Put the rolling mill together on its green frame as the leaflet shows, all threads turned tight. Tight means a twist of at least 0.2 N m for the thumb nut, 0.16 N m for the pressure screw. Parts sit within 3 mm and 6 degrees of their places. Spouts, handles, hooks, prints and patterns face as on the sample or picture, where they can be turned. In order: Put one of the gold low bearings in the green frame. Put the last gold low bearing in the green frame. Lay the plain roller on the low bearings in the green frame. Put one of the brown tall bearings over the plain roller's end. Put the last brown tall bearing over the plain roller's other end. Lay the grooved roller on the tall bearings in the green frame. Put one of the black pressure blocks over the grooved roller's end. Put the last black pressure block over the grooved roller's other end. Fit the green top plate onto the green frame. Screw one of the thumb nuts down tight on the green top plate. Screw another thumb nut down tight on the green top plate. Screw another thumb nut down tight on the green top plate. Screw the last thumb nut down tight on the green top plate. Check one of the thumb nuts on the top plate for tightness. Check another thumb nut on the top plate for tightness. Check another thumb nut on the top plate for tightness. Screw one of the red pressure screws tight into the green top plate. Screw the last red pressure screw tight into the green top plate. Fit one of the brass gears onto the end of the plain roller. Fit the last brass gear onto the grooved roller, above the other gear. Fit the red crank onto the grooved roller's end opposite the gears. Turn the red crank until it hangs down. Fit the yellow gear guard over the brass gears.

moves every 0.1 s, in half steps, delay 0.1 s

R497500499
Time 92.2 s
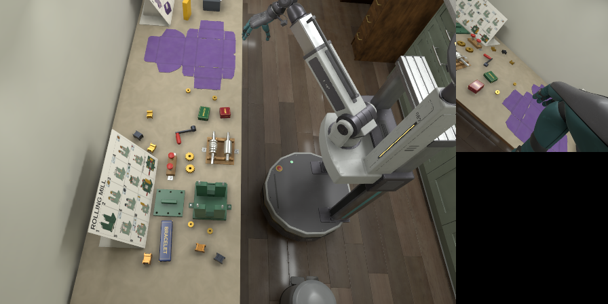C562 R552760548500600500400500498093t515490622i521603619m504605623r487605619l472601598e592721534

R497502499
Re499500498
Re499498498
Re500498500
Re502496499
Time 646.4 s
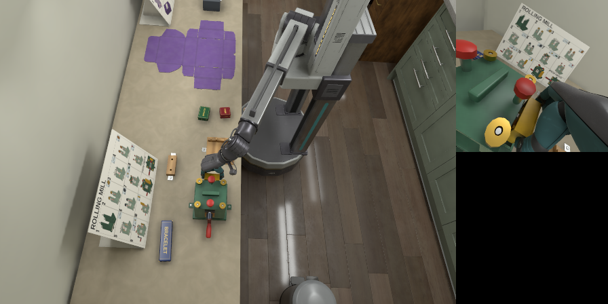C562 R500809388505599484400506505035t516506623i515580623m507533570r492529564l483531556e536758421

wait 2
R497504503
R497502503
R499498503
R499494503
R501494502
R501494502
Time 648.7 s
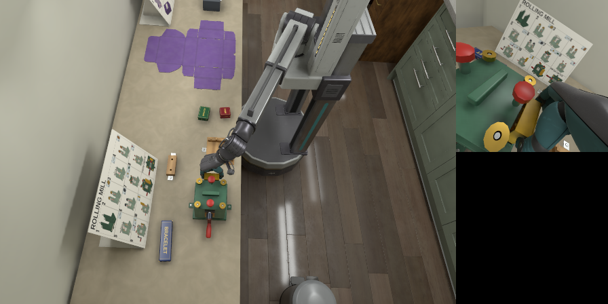C562 R500808388510598485401511506035t514507623i516581623m507533570r492529564l483531556e534756420

R497506503
R499508503
R499510503t502518498
R498514501
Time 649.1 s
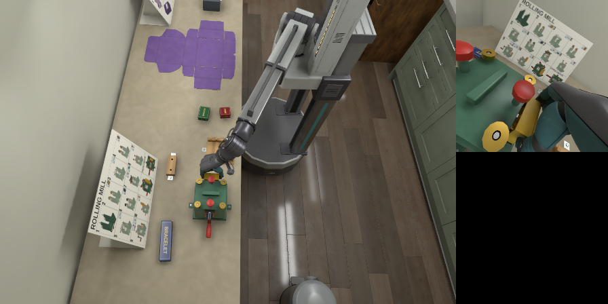C562 R499809388510598485401511506035t514507623i516581623m507533570r492529564l483531556e533757420

R498514501
R499512503
hold
hold
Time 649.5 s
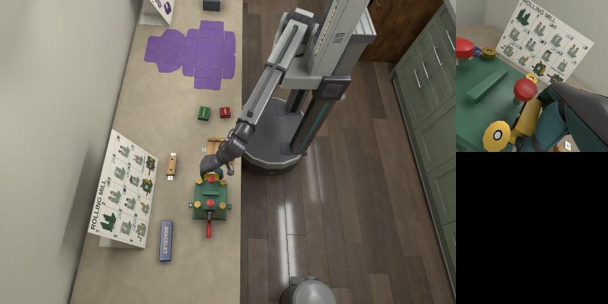C562 R499810388510598485401511506035t516507623i516581623m507533570r492529564l483531556e533758420

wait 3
R499504503
R499502503
R498498501
R497496499
R497496499
R498496501
R498496501
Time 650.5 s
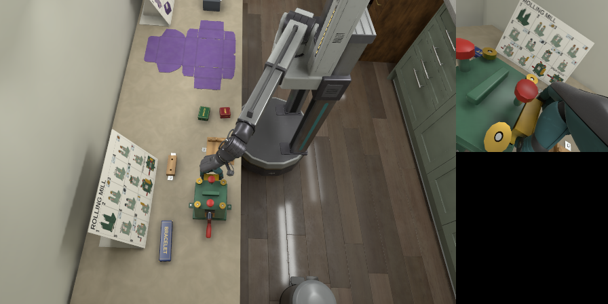C562 R499810387510598485401511506035t516507623i516581623m507533570r492529564l483531556e533758420

hold
Rt499518498
R499498503
hold
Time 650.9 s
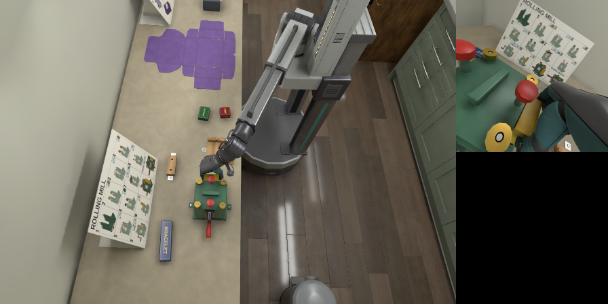C562 R499809387510598485401511506035t515507623i515581623m507533570r492529564l483531556e533758419

hold
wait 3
R497498505497502499500
R498498507496502499500t502518498
R498496507494502500500
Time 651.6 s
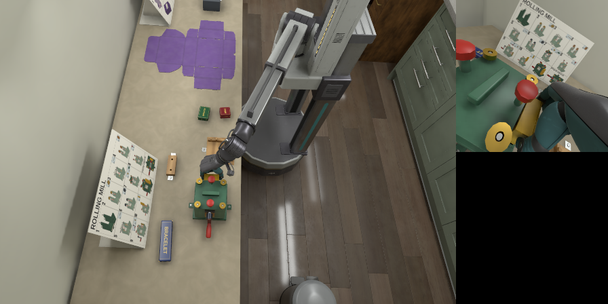C562 R499809387510598485401511506035t514507623i515581623m507533570r492529564l483531556e533758420

hold
R499498504496500501500
hold
hold
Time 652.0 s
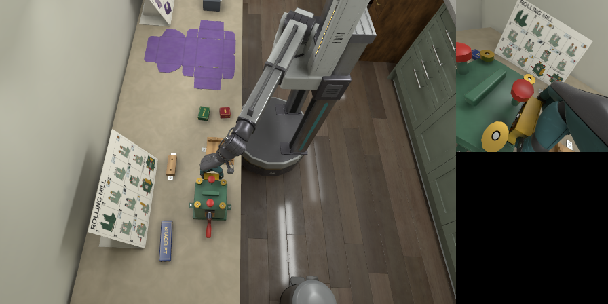C562 R500809388509598481401511507035t515507623i515581623m507533570r492529564l483531556e534758422

R496500501
R497504503
R497506503
R499504503
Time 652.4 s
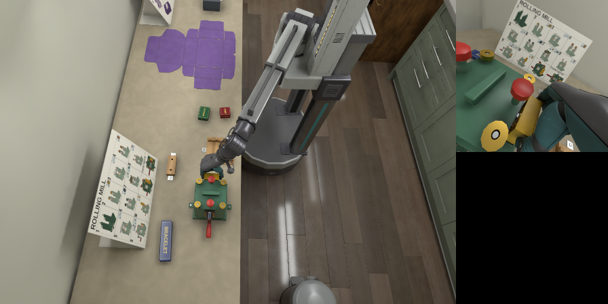C562 R499810388509598481401511507035t515507623i515581623m507533570r492529564l483531556e534758422

hold
R498506501
hold
R499504503
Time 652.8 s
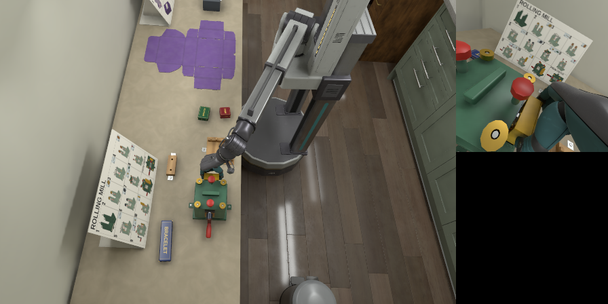C562 R499810388509598481401511507035t516507623i516581623m507533570r492529564l483531556e534759422

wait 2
R499502503
R499500503
R499498503
R498496501
R498496501
R498496501
